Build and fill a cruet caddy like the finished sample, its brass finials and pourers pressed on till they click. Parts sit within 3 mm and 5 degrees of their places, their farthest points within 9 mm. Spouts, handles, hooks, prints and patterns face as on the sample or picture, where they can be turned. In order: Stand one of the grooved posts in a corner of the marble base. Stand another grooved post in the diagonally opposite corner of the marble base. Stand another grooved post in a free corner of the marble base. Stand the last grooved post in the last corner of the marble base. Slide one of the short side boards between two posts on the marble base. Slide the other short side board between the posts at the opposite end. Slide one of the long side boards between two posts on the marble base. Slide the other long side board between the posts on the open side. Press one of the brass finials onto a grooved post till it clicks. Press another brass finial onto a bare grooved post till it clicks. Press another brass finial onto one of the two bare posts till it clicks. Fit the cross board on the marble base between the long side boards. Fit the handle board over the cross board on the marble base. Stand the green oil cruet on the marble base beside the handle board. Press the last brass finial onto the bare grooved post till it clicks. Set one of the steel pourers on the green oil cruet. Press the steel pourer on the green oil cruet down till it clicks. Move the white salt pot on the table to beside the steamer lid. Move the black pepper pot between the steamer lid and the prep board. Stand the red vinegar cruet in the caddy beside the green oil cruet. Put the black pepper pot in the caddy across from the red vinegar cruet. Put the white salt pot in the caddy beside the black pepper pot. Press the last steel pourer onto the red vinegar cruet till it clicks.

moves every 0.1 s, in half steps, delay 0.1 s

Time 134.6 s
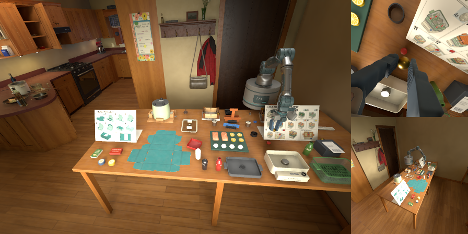C533 R684701491500600500600500508027e706572558

R382492554500506502500
R383494553502506502500
R381494553502506502500
R384494556500506502500
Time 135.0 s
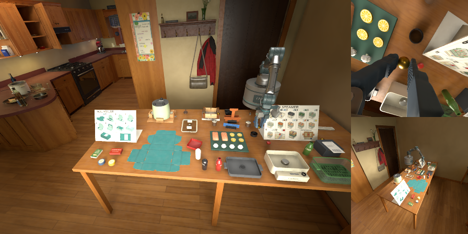C533 R659701501500600500600500503027e692571564

R388494563500506500500
R395492573500506500500
R402494580500506502500
R411494591500506502500
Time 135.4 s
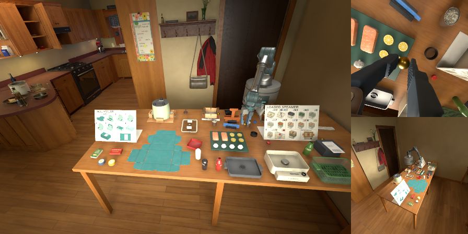C533 R636700515501600500600499499027e678571572

R422496602502506502500
R435496610502508502500
R449496614502508502500
R463496620500506502500
